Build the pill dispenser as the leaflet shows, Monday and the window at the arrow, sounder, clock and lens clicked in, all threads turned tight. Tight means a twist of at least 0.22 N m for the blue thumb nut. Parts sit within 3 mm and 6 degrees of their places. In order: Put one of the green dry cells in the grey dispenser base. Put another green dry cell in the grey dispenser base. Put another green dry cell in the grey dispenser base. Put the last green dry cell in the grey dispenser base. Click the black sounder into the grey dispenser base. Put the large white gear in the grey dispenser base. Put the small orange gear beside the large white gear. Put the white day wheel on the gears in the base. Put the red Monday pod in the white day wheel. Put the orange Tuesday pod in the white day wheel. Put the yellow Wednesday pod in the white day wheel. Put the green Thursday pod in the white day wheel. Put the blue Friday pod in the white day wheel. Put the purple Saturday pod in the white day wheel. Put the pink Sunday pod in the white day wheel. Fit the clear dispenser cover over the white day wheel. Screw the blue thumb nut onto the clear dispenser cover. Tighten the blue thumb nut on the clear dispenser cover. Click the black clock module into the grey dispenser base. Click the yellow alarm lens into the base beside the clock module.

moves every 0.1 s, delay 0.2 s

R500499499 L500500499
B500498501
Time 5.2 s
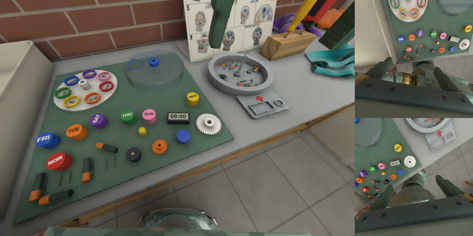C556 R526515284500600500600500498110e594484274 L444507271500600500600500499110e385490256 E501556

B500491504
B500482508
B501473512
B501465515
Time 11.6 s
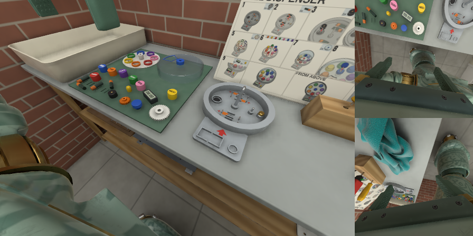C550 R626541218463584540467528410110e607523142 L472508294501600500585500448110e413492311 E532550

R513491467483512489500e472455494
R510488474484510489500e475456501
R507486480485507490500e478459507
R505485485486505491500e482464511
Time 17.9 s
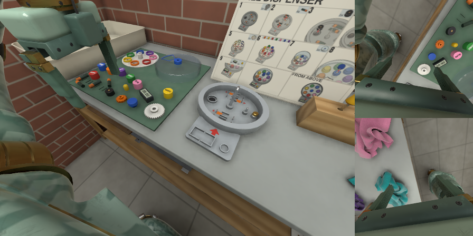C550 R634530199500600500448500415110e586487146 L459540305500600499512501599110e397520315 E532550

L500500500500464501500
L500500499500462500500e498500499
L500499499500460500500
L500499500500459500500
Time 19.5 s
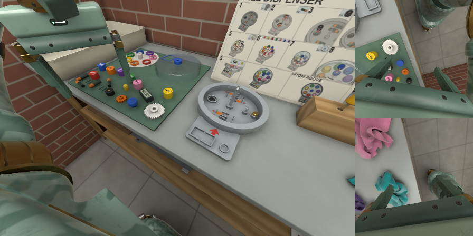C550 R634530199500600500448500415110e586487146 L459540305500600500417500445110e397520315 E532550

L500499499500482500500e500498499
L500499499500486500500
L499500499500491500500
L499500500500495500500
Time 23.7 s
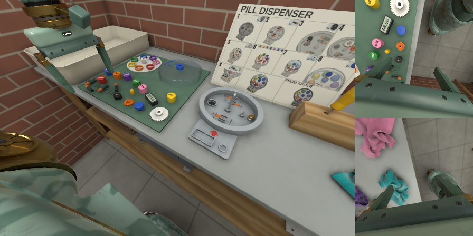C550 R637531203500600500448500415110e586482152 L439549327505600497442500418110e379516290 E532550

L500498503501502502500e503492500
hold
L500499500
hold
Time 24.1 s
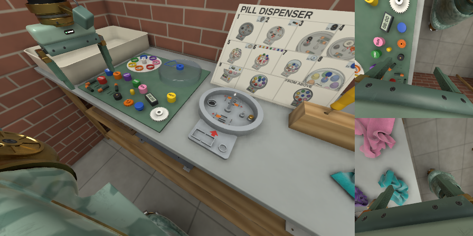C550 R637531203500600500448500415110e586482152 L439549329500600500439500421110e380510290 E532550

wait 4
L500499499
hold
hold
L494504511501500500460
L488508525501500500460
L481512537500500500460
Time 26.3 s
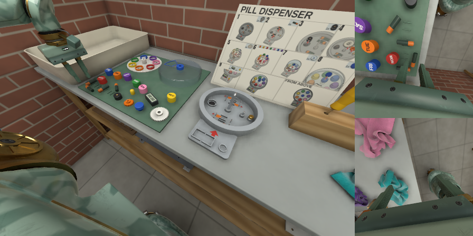C550 R637531203500600500448500415110e586482152 L404568358500600500439500420028e379514290 E532550

hold
L498508500e498507500
L496518501
L497522501500501500500
L499520500
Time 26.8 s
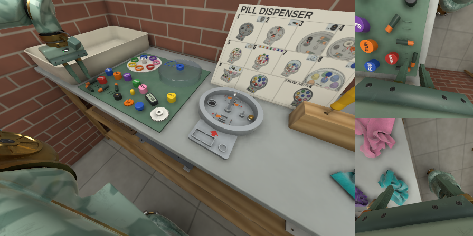C550 R637531203500600500448500415110e586482152 L404570358500600500439500420028e379516291 E532550

L500515499
L500510500
hold
hold
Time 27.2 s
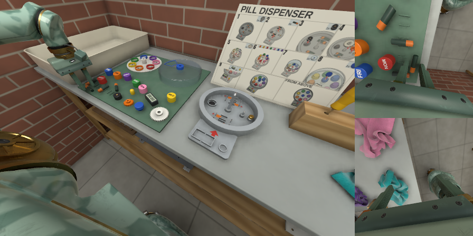C550 R637530203500600500448500415110e586481152 L403578358500600500439500421028e378518291 E532550

hold
hold
L500500499500500500482
hold
hold
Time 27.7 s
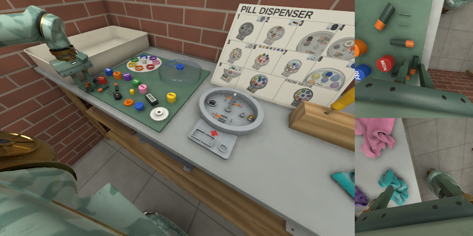C550 R637530203500600500448500415110e586481152 L403579358500600500439500421028e378518291 E532550

hold
hold
L499499500500500500497
L499499500500500500506
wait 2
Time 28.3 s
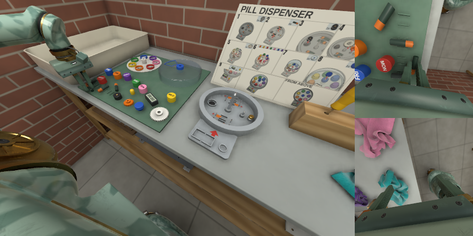C550 R637530203500600500448500415110e586481152 L403579358500600500439500421013e378518291 E532550

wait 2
Le498506499
Le497512500
Le497515501
L500500500500500500500e497514500
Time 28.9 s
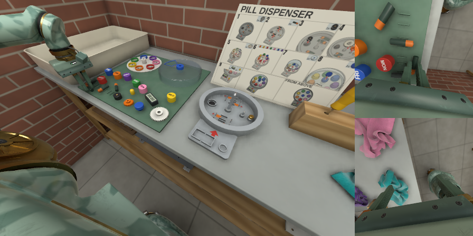C550 R637530203500600500448500415110e586481152 L403579358500600500439500421013e378521291 E532550

Le498515502
L501499499e498514501
Le499514502
hold
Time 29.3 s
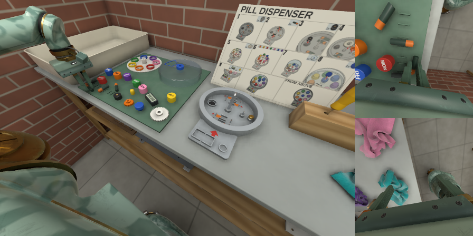C550 R637531203500600500448500415110e586482152 L403579358500600500439500421013e377527291 E532550

Le500510502
L502495500
L508484499
L519477497
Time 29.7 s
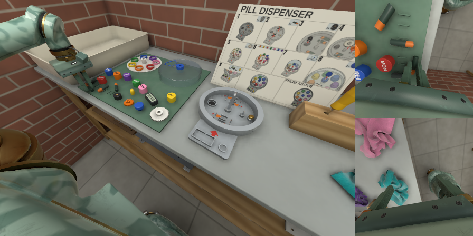C550 R637530203500600500448500415110e586481152 L404578358500600500439500421013e376531292 E532550

L537477495
L552483494
L558489493
L559493492
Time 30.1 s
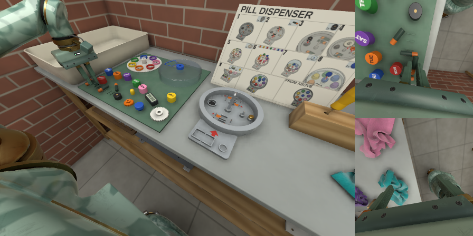C550 R637530203500600500448500415110e586481152 L418569357499600501439500421013e380533299 E532550

L560495492500499500500e527511534
L560497493
L560497493e534503532
L559498492499499499500e535498529
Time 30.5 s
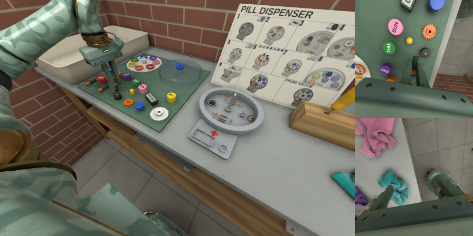C550 R637530203500600500448500415110e586481152 L445567354499600501440500420013e392538313 E532550

L559496492e538491527
L560497493e540490525
L560497493501499500500e544489523
L560498493e549495521
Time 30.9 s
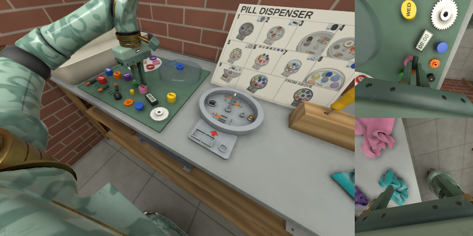C550 R637530203500600500448500415110e586481152 L471566351499600500441500420013e409535326 E532550

L560498493e550494517
L560498493e551492513
L560497493500499499500e555495510
L560498493
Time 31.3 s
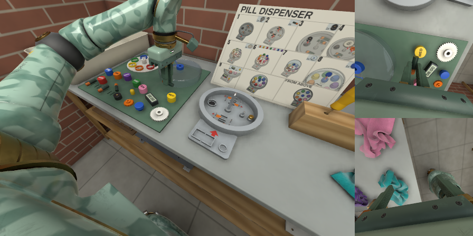C550 R637531203500600500448500415110e586481152 L497565348499600501441500419013e431531333 E532550

L560498493
L560498493
L560499493500499499500
L559501493
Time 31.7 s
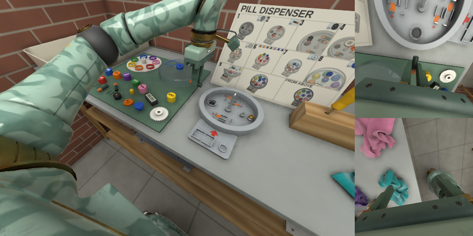C550 R637530203500600500448500415110e585481152 L524564345499600500442500418013e456529334 E532550

L558502493
L553504494
L542506495
L528508497
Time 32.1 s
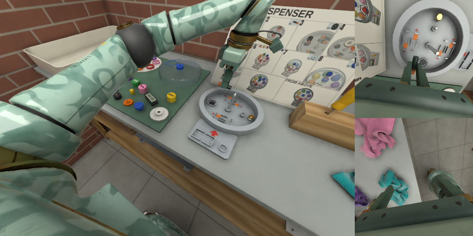C550 R637530203500600500448500415110e585481152 L549565343499600500443499418013e481526326 E532550

L515508500
L507507501
hold
L500501500
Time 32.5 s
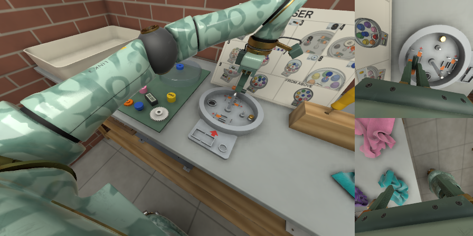C550 R637530203500600500448500415110e585481152 L557568342499600501443500418013e490527321 E532550

hold
hold
hold
L501506503
L502513505
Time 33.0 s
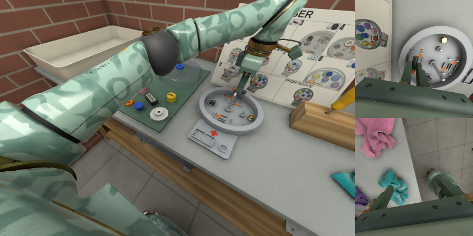C550 R637530203500600500448500415110e585481152 L557568342500600501443500418013e490528321 E532550

L501517504500499500500
L500517502
L500514501
L500511500
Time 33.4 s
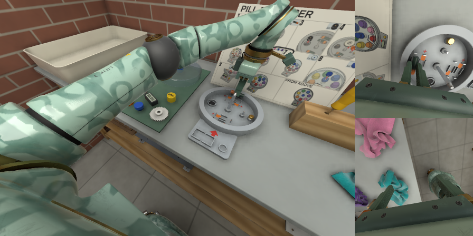C550 R637530203500600500448500415110e585481152 L558575344500600500443500418013e491532321 E532550

L500508499
L499507499
L499507499
L500505500
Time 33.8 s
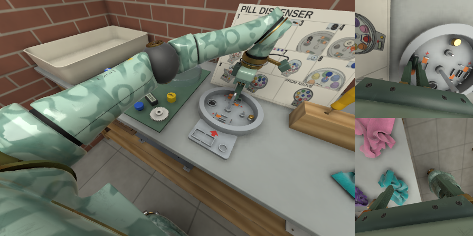C550 R637530203500600500448500415110e586481153 L558579344500600501443501418013e490534322 E532550

L500504500
hold
L500504500500500500510
L500504500500500500504
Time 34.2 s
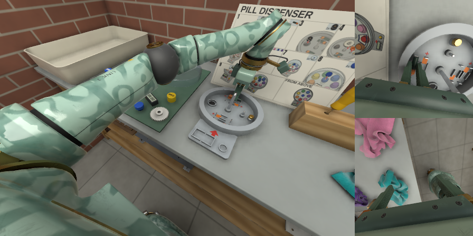C550 R637530203500600500448500415110e586481153 L558579344500600501443500418013e491534322 E532550

L500502502
L500492501
L497480500
R499499499 L484474502500501500500
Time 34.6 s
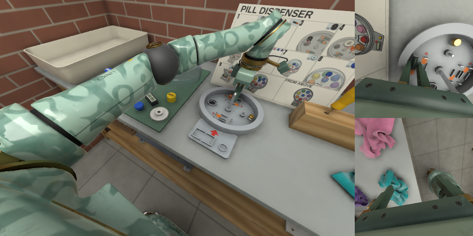C550 R637530203500600500448500415110e585481152 L558578344500600501443500418017e490534321 E532550

L467476504500502500500
L453485507499504500500
L446491508499506500500e446503523
L443495508500507500500
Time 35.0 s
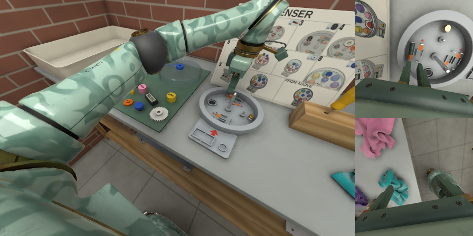C550 R637530203500600500448500415110e585481152 L546569345500600501441501419017e477529328 E532550

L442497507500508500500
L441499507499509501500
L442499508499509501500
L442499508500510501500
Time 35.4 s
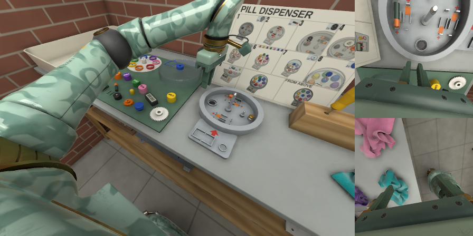C550 R637530203500600500448500415110e586481152 L521568349501600501432501427017e453531335 E532550

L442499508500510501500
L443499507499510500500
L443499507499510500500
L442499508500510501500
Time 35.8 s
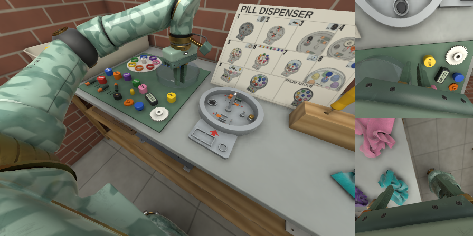C550 R637530203500600500448500415110e586481152 L497567352501600501422501438017e429531333 E532550

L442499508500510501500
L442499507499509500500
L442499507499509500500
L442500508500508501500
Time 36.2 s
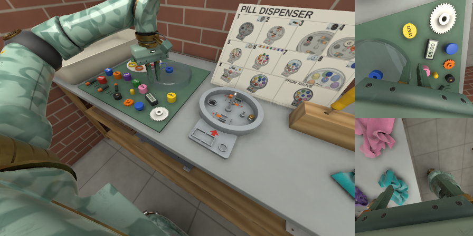C550 R637530203500600500448500415110e586481152 L472567355501600500414501450017e408530325 E532550

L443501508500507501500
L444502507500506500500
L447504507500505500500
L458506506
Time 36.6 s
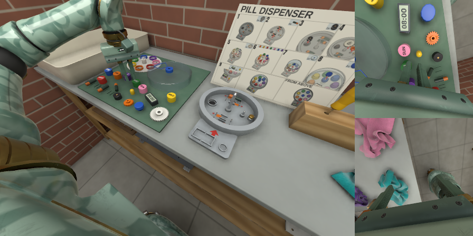C550 R637530203500600500448500415110e586481152 L447568358501600500408501460017e393532314 E532550

L471507504500501501500
L483507502
L491506501
L496504500
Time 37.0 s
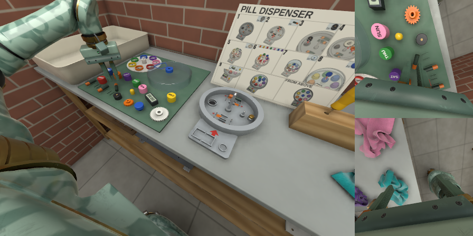C550 R637530203500600500448500415110e586481152 L433571360500600500407500462017e387534308 E532550

hold
hold
hold
L500506501500500500511
L500513502
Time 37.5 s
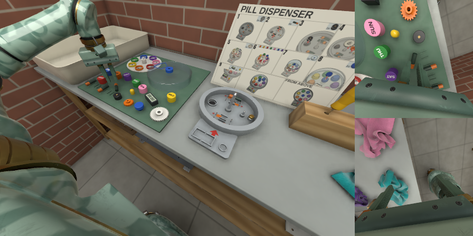C550 R637530203500600500448500415110e586481152 L432572360500600500407500462017e386534307 E532550

L500515502
L500512500
L500509499
L500506500
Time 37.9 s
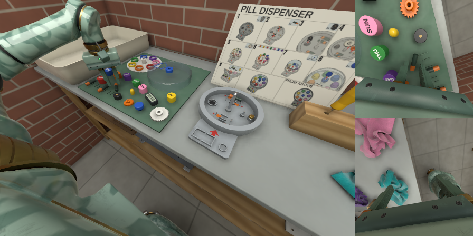C550 R637530203500600500448500415110e586481152 L432577361500600500407500462028e386535307 E532550

hold
hold
hold
L499499499501500500482
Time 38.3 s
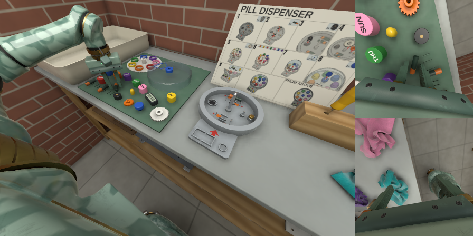C550 R637530203500600500448500415110e586481152 L432579361500600500407500462028e386535307 E532550

hold
hold
L500500500
L504493499500501500500
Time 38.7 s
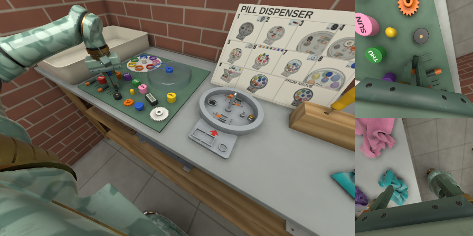C550 R637530203500600500448500415110e586481152 L432579361500600501407500462013e386535307 E532550

L509482498500503500497
L521477495500509500506
L537479492500517500500
L547485491500523500500
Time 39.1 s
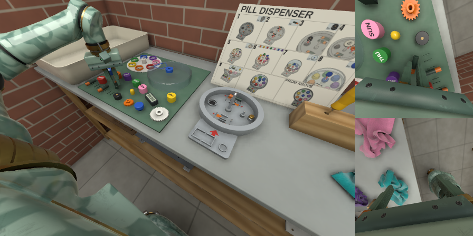C550 R637530203500600500448500415110e586481152 L437573360500600501405500468013e388534309 E532550

L549491491499526500500
L547494490499528500500
L546496490500530499500e525491518
L545497491500531499500
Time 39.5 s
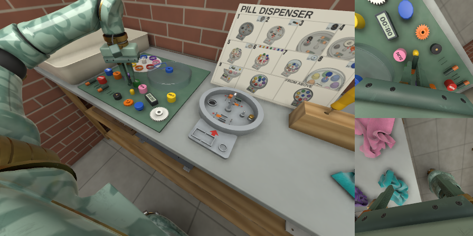C550 R637530203500600500448500415110e586481152 L457569356499600500400499506013e399531319 E532550

L544498491500532499500
L543499491500533499500
L542499491500533499500
L542498491500533499500
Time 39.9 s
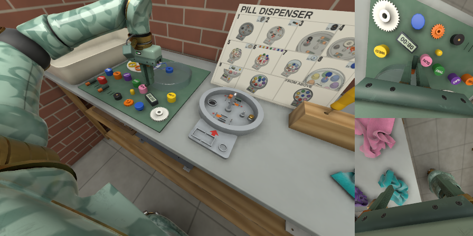C550 R637531203500600500448500415110e586481152 L477568352500600500415500553013e412528327 E532550

L542498492500533499500
L542499492500533500500
L542499491500533500500
L543498491500533499500
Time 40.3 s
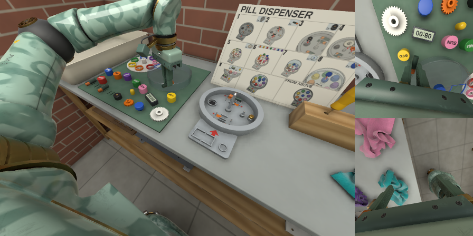C550 R637531203500600500448500415110e586481152 L496568349500600500451500587013e427525332 E532550

L543498491500532499500
L543499491500531499500
L545499491500531499500
L546498491500530499500
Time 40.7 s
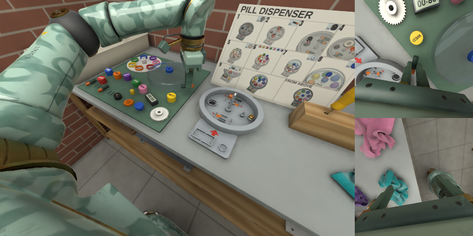C550 R637531203500600500448500415110e586481152 L515567346500600499498501600013e445522334 E532550

L547498490501529499500
L549500490501527499500
L551502490500524499500
L546504490500518499500
